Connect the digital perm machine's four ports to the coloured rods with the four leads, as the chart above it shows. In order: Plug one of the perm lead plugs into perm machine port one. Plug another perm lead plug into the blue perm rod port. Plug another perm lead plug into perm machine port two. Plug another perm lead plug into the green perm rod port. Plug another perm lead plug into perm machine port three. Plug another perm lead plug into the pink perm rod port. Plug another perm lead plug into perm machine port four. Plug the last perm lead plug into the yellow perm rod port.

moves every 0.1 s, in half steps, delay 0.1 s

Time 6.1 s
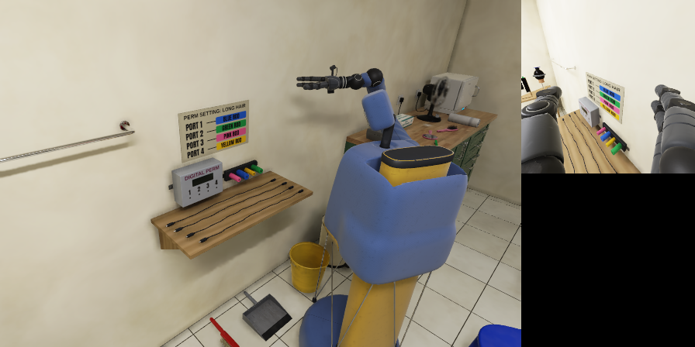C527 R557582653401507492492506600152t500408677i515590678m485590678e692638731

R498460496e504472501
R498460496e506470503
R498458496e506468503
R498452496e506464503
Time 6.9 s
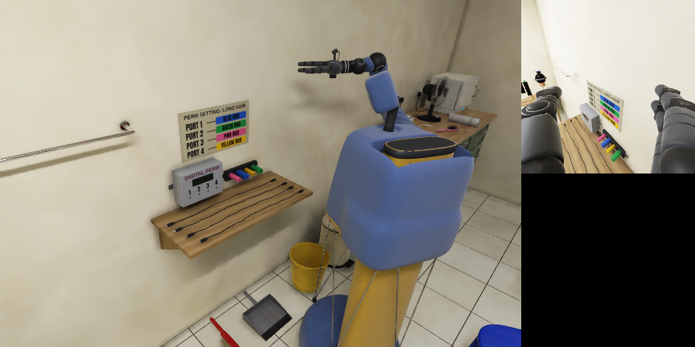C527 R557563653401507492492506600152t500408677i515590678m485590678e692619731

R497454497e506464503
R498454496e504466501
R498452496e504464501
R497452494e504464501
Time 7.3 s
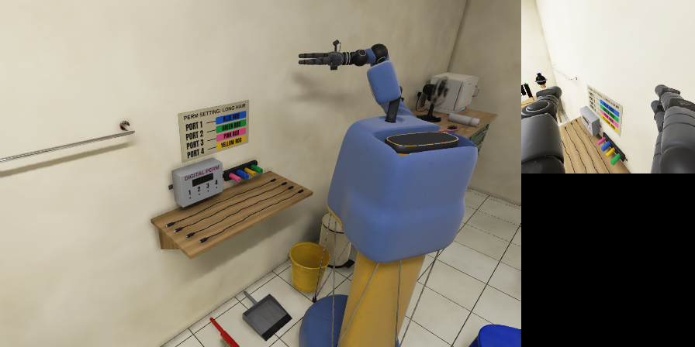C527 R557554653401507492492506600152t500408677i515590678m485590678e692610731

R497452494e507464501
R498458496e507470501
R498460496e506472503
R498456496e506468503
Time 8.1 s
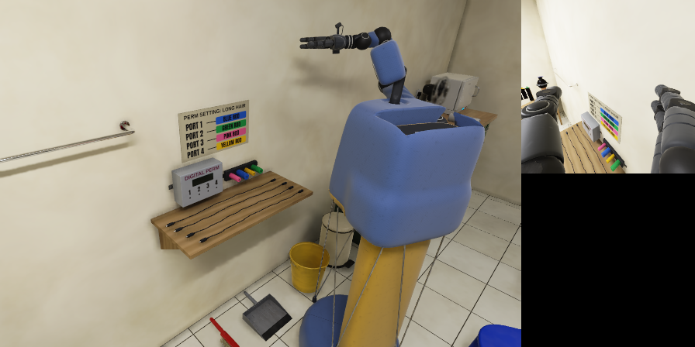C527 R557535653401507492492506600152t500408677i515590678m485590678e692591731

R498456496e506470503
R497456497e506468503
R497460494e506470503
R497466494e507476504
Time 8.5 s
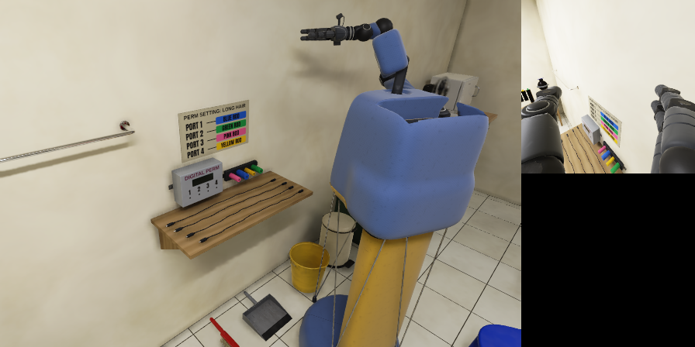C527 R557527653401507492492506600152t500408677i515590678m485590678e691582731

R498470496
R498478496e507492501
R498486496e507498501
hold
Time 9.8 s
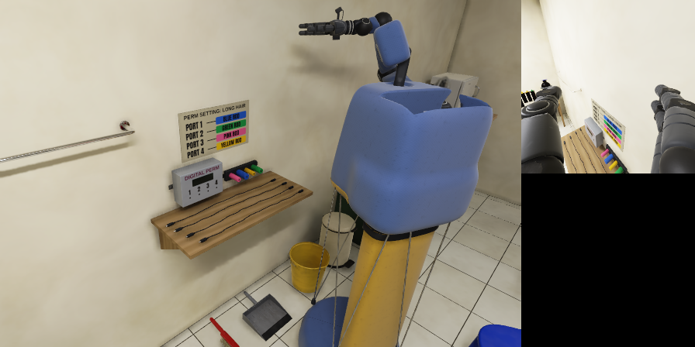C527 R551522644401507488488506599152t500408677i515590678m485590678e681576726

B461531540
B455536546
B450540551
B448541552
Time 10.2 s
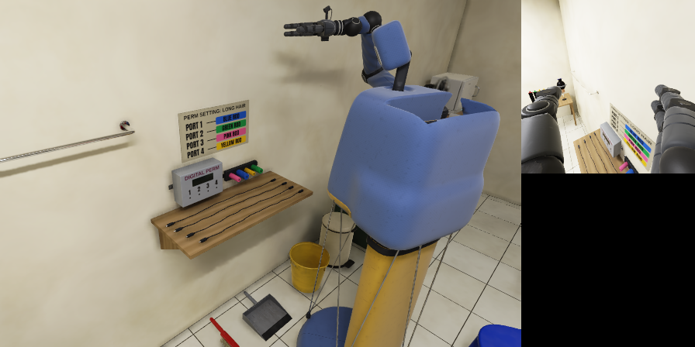C527 R532522607403507475475506597152t500408677i515590678m485590678e652576707

B446542554
B447541553
B450540551
B453537547
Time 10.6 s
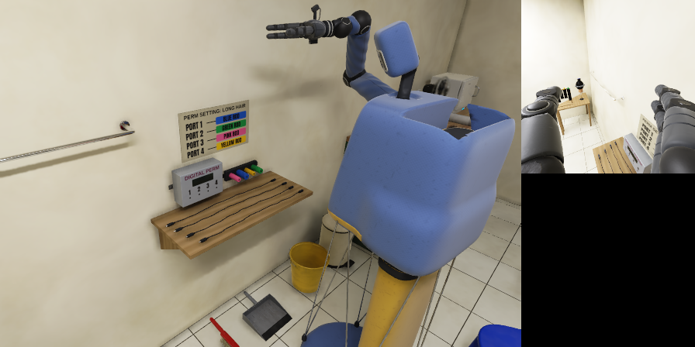C527 R518522562408507460461506592152t500408677i515590678m485590678e621577680

B459532541
B465528535
B474522527
B483514518
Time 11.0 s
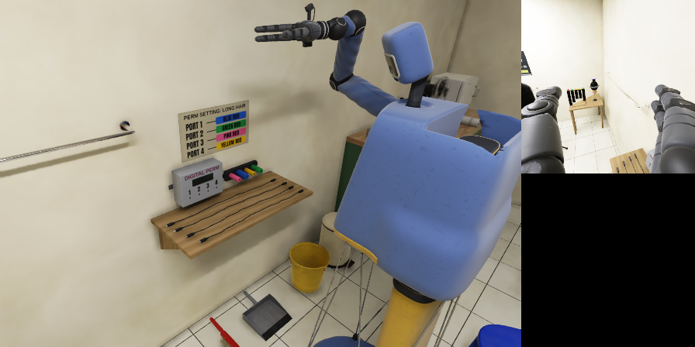C527 R512522531413507451452505587152t500408677i515590678m485590678e603578660

B492507509
B498505506
B501509512
B503515522
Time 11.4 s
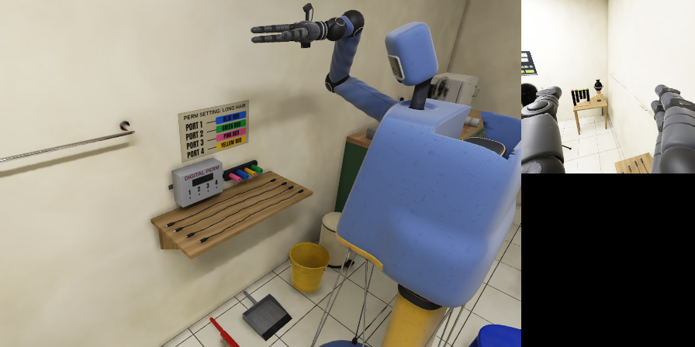C527 R510522526415506449449506586152t500408677i515590678m485590678e596578655

B504522531
B504530541
R497498489 B505537551
B505542560
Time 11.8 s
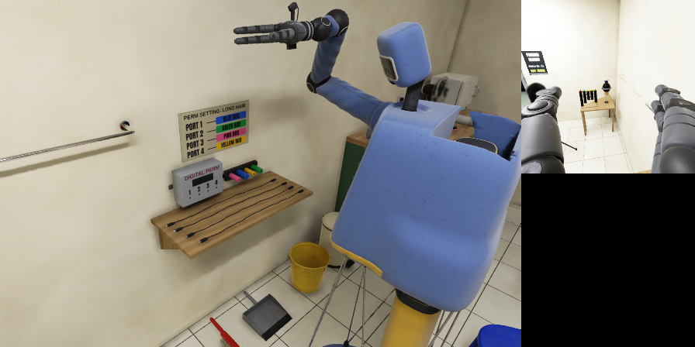C527 R494522502421507439439506579152t500408677i515590678m485590678e563577641

B505547566
B505551572
B506555576
B506558581
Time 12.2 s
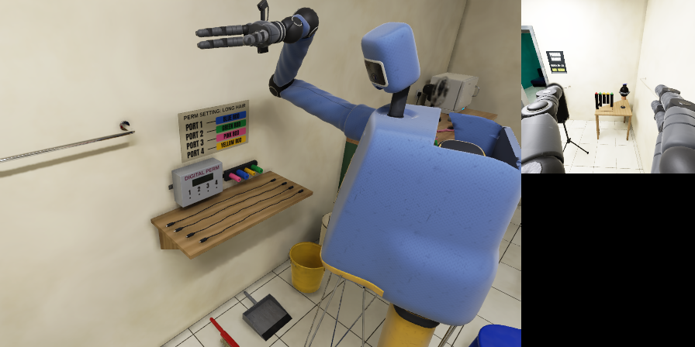C527 R476522460436507424424506565152t500408677i515590678m485590678e516577610

B506560584
B505560584
B505559582
B506558580
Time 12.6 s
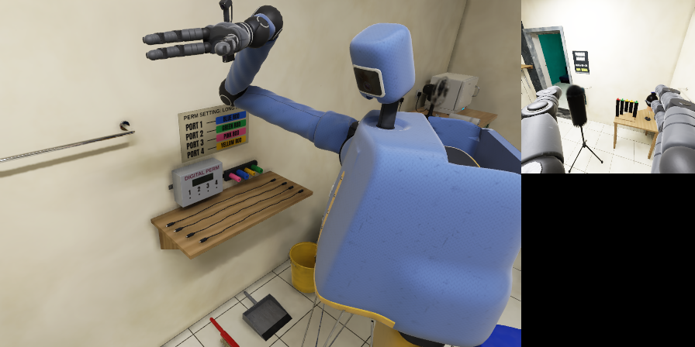C527 R466522406456507410411506544152t500408677i515590678m485590678e468577562

B506554575
B505551571
B505548566
B505542559
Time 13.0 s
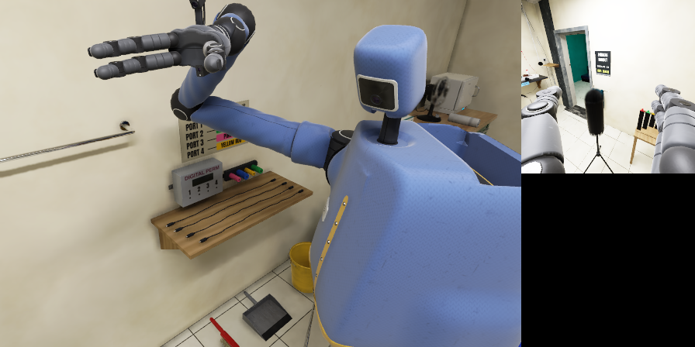C527 R468522359476507403403506525152t500408677i515590678m485590678e438577512

B504536550
B503530541
B503523532
B502514521
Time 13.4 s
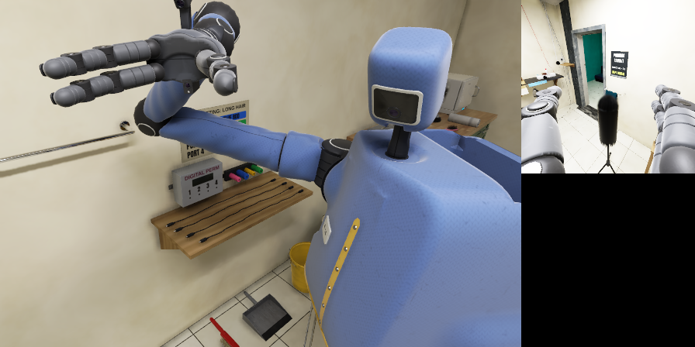C527 R475522331488507401401506512152t500408677i515590678m485590678e425577480

B501507511
hold
hold
hold
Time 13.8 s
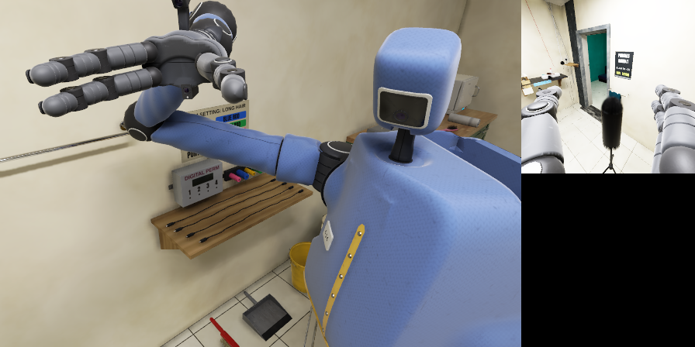C527 R476522328490507401401506510152t500408677i515590678m485590678e423577475

hold
hold
hold
hold
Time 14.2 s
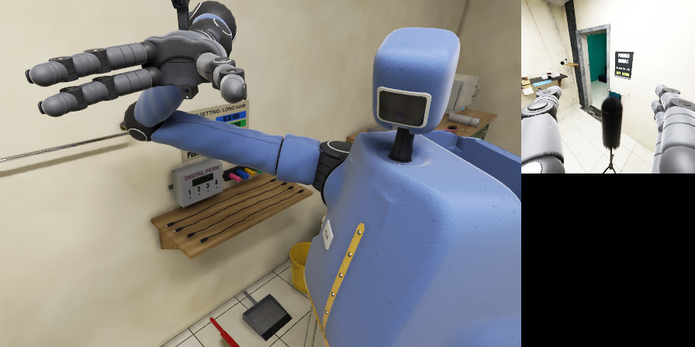C527 R476522327490507401401506510152t500408677i515590678m485590678e423577474

hold
R492518512504500493500t500506500i500494500m500494500
R478542526510500487500t500512500i500488500m500488500
R462568546514502480500t500511500i500489500m500489500
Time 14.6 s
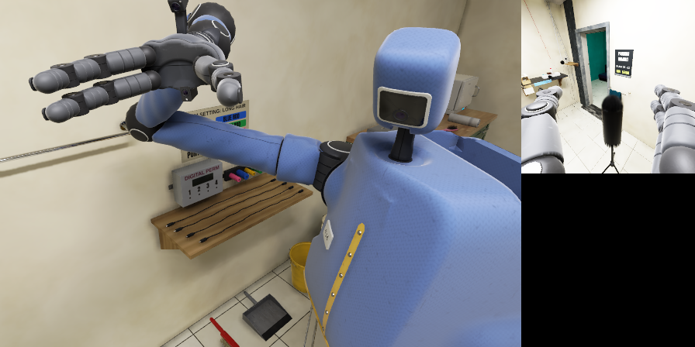C527 R473526330490510401401510511147t500414677i515584679m485584679e424580478

R451586561518504473500t500510499i500490499m500490499
R444598571519504466500t500507499i500490499m500490499
R444604576520504464500t500506500i500489500m500489500
R448608580519506463500t500506500i500488500m500488500
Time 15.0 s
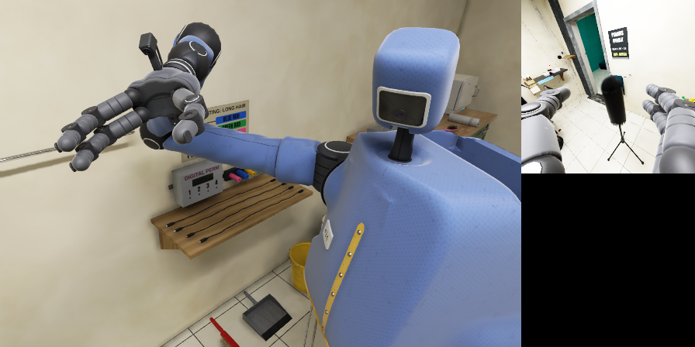C527 R461547345491525403406531516122t500425676i515570678m485570678e428595497

R453606585519508460500t500507500i500487500m500487500
R457604589517510459500t500508500i500488500m500488500
R460602592519512457500t500508500i500488500m500488500
R464602596517514456500t500508500i500488500m500488500
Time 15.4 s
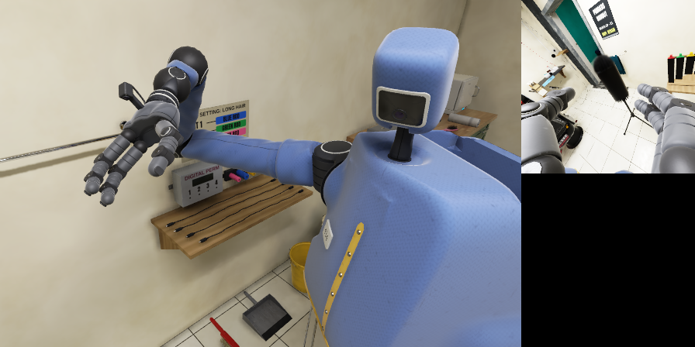C527 R451570365494538408421555527099t500434677i515556678m485556678e439611519

R467600601516516454500t500509500i500488496m500488496
R471598603514520453500t500509500i500488491m500488491
R476596604513522452500t500510500i500487484m500487484
R480594605513526452500t500510500i500488486m500488486
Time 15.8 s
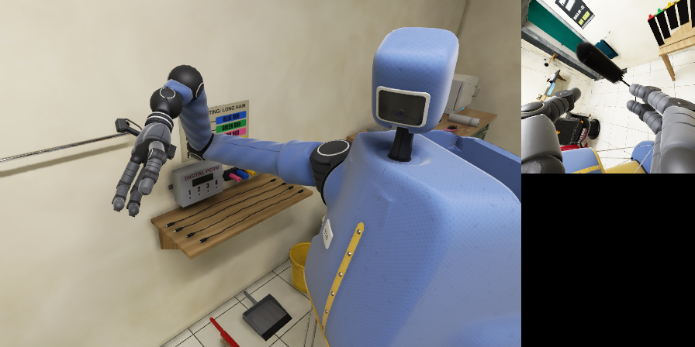C527 R444592387497548412449574543072t500444677i515539669m485539669e457622542

R481594609514530450500t500511494i500489491m500489491
R484588612513534452500t500512489i500490497m500490497
R487586615513536452500t500512485i500490499m500490499
R491580616513540452500t500513487i500494499m500494499
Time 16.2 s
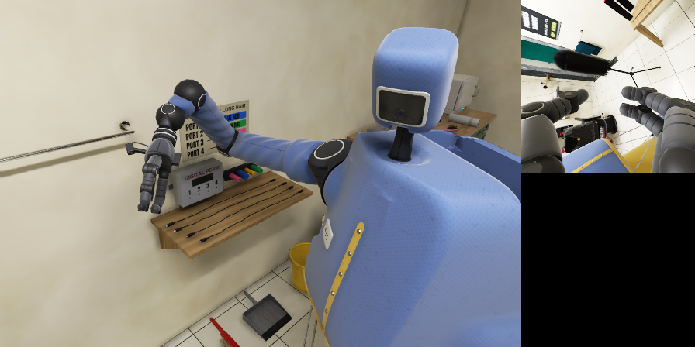C527 R440612412495556418490582557044t500460667i515526660m485526660e483625563

R491576616514542453500t500510492i500494500m500494500
R494570616516544457500t500507497
R496562612515544461500t500505499i500497500m500497500
R500552605513542466500t500505500
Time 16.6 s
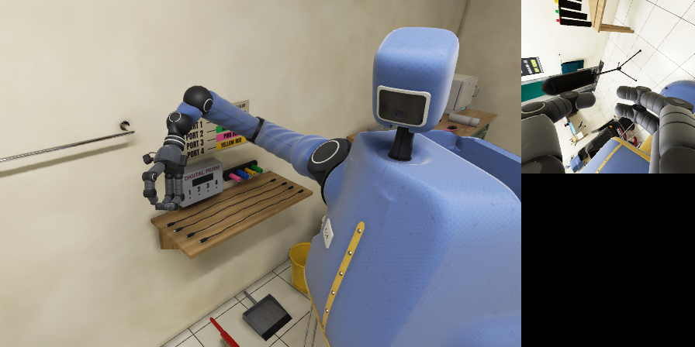C527 R438627437490566425535572559028t500470659i515521660m485521660e509614579

R501544600513540471500t500507500
R502540596514540474500t500504499i500498499m500498499
R507540595514540474500t500503500i500499500m500499500e608384526
R512540594514540477500t500502499i500498499m500498499e604392516
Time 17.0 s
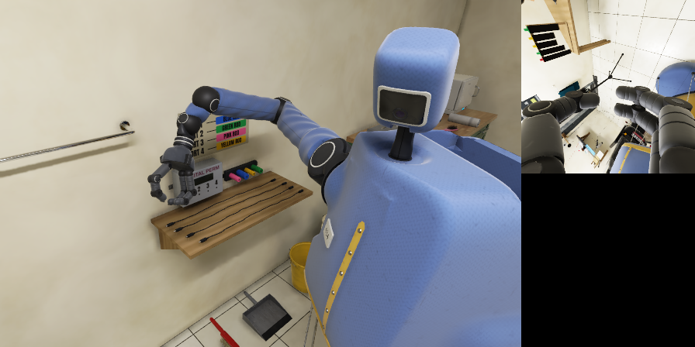C527 R438638459484575435565557550021t500476658i515520660m485520660e532593586

R515544594514542477500t500500501i500501500m500501500e595400508
R519558601512548476500t500501500e595400499
R524576606512554476500e590404492
R525592598511558477500t500501500
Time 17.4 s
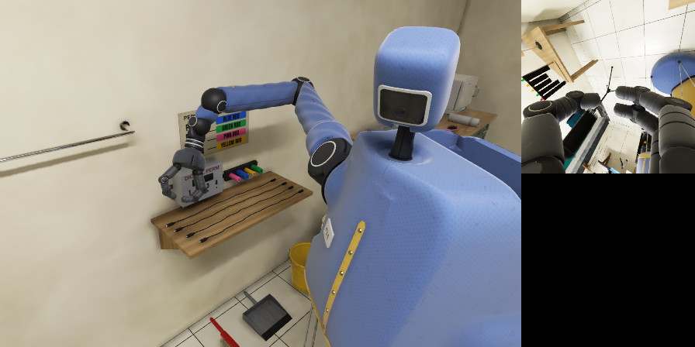C527 R441651481479583448588540527021t500477658i515520660m485520660e551573587

R525608590509562479500
R522618582508564483500
R520624574507564487500
R523624572507566490500
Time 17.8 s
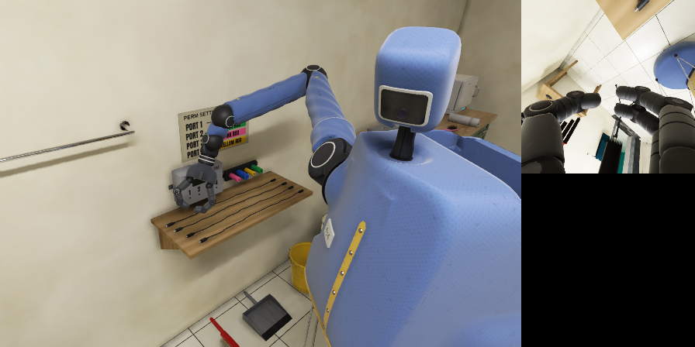C527 R445676499471589464596526486020t500478658i515521660m485521660e558564585

R527620573508568494500
R533606570508564497500
R533592564508560500500
R530570550507546501500
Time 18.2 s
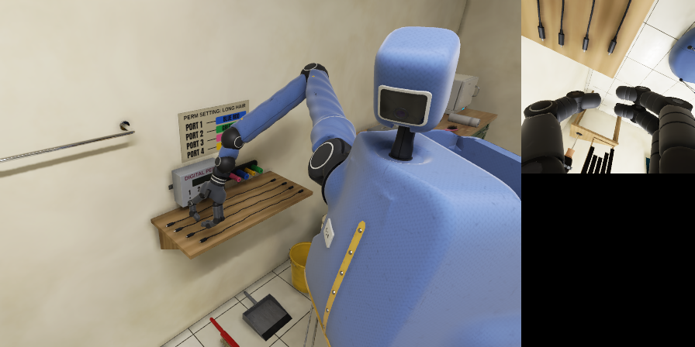C527 R451699516462591484580524445020t500478658i515521660m485521660e559563585

R519544532506530500500e489500500
R512520514504516501500e490498499
R504504501503506500500
hold
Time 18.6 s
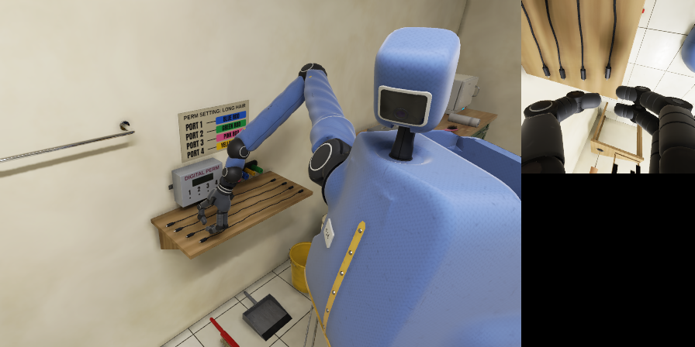C527 R453706521460591492571525434020t500478658i515521660m485521660e557563585

R501498496
hold
hold
hold
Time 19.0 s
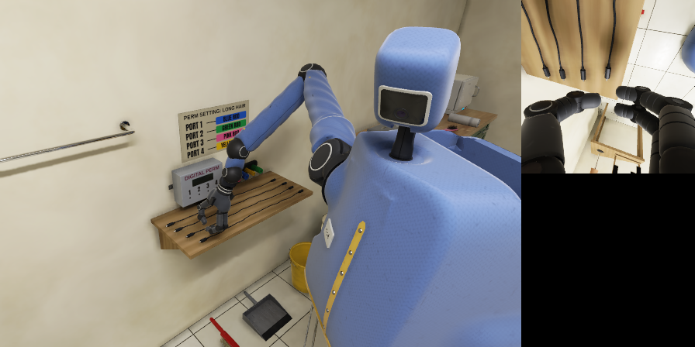C527 R453706521460591492571525434020t500478658i515521660m485521660e557563585

hold
R501494496
R503494494
hold
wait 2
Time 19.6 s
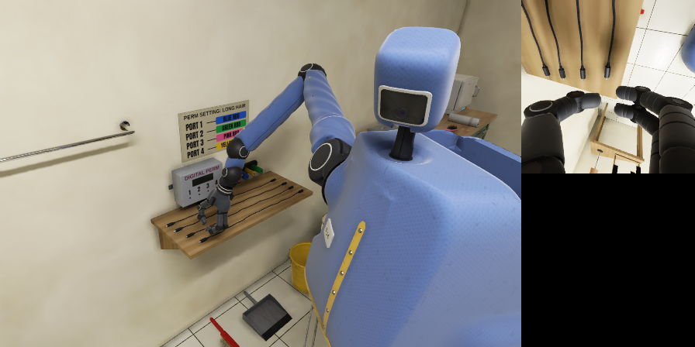C527 R453705520460591492571525434020t500478658i515521660m485521660e557563585

R496516504500500489500
R490536510499498477500
R486558517501498465500
R484568520500500459500
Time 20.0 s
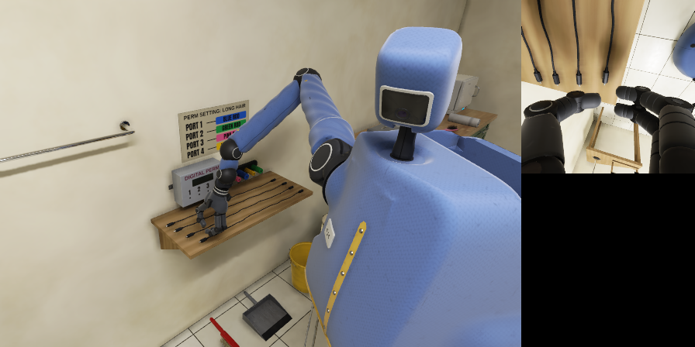C527 R452713522474596491575515435020t500478658i515521660m485521660e548573586

R486566517502500463500
R493556510502500474500
R500542503504500487500
R503530500
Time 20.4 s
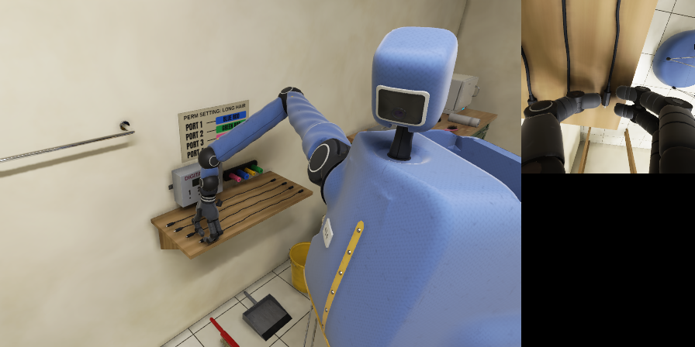C527 R450726525493599491576500435020t500478658i515521660m485521660e537590587

R503514500
hold
R501502499500500500500i500501502
hold
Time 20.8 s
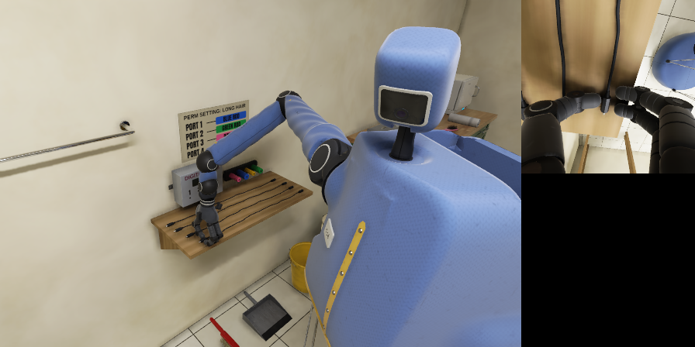C527 R451728526493599492576500435020t500478658i515520658m485521660e535592587

hold
Rt500505500i500497502m500495500
hold
hold
Rt500503500i500497501m500495500
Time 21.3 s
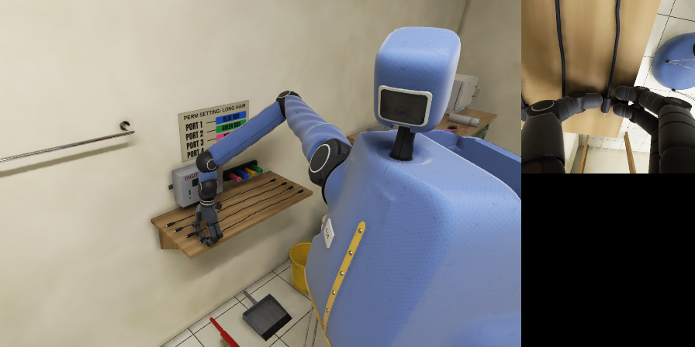C527 R451728525493599492576500435013t500482658i515518658m485517660e535592587

Rt500503500i500497501m500495500
hold
Rt500498501i500497502m500501500
Rt500501499i500500501m500498499
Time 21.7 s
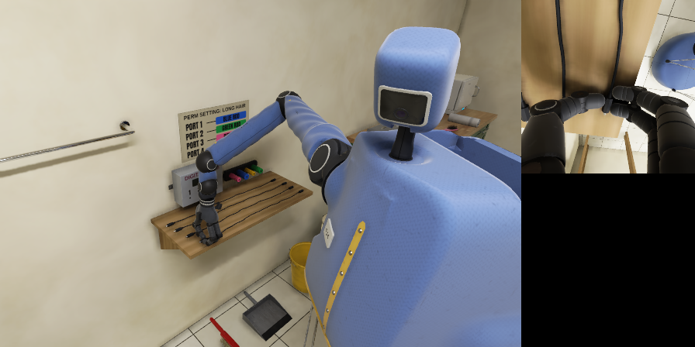C527 R450728526493599492576500435008t500484658i515515659m485514660e535592587

Rt500507496i500496498m500493496
Rt500513493i500492496m500488494
Rt500514492i500490496m500488494
Rm500488494
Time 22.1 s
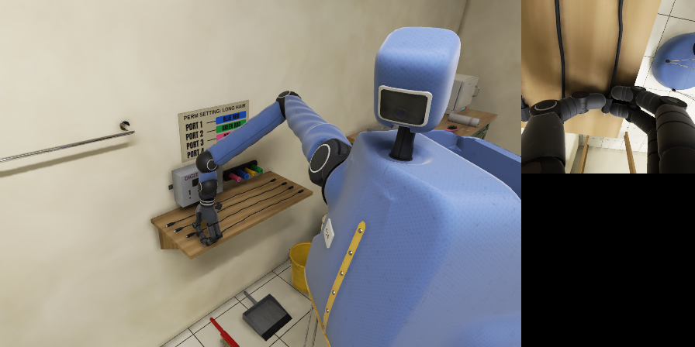C527 R450728526493599492576500435005t500486657i515514658m485513659e535592587

hold
hold
R500492500m500488494
R500480500500502500500
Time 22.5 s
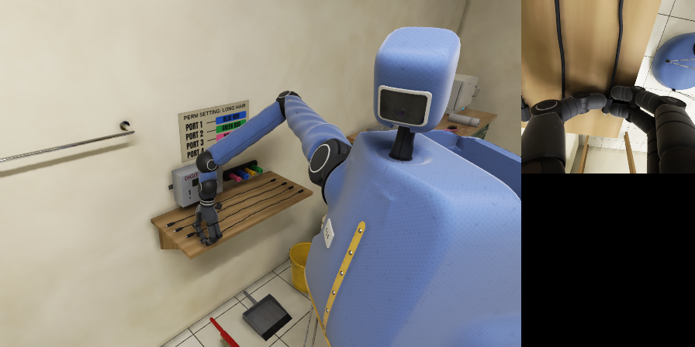C527 R451728526493599492576500435004t500486657i515513658m485512659e535592587

R497470506500508500500
R495464514500520500500t500512493
R492458526500532500500t500509495i500494497m500491496
R488452538500544500500t500510494i500493497m500490495
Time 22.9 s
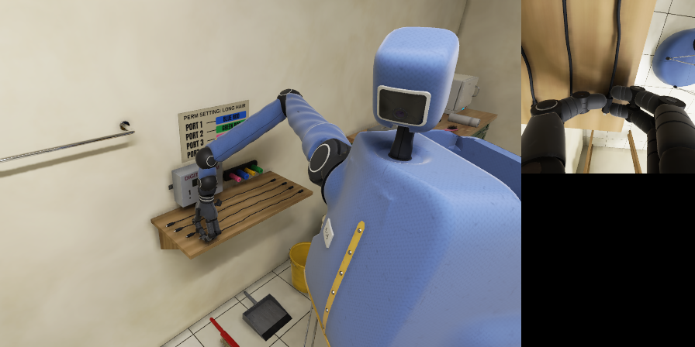C527 R449722528493599493569500428004t500486658i515513658m485512660e538588587

R484444546501554499500t500511494i500492497m500489495
R483444547501556499500t500513493i500490496m500487494
R484448548501558499500t500514492i500490495m500487493
R484454548501558499500i500490495
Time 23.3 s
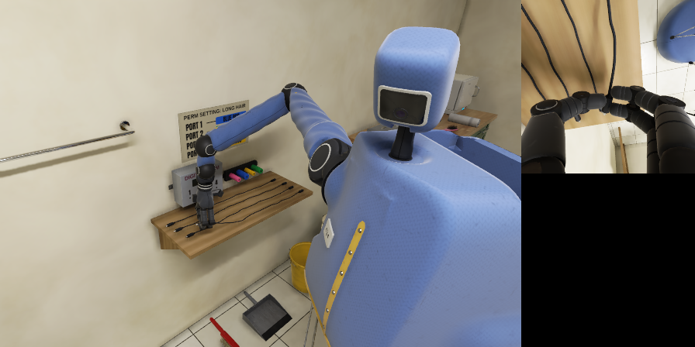C527 R446711538491600496537500407004t500486658i515513659m485512660e541582587

R486464547500558497500m500486493
R486474547500558497500
R487482546501558499500
R487492543501558499500
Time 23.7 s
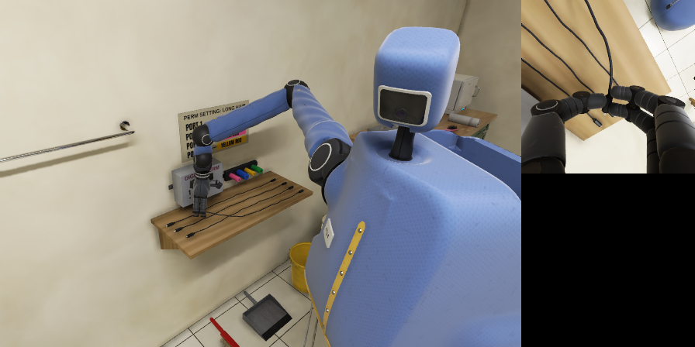C527 R442705549492600499494499400004t500486658i515513659m485512660e542581587

R488500541500558497500e493518502
R491506541500558497500e494526503
R492508540501554499500e493518502
R489506531500544500500e489516500
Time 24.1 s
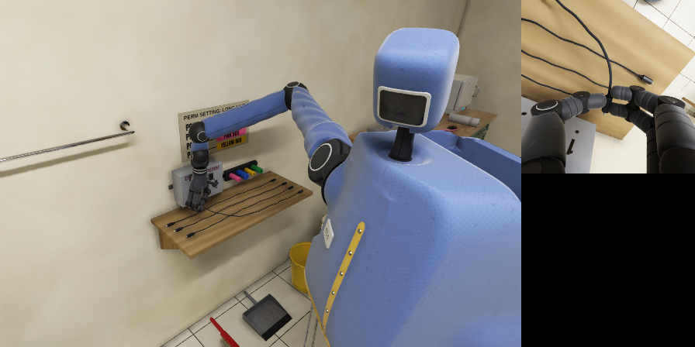C527 R439706558495600502453499412004t500486658i515513659m485512660e541584587

R491504527501534499500e489514500
R491500521501522499500e489516500
R491500519500512500500t500513492m500487493
R485498516501504501500t500510494i500493497m500490495
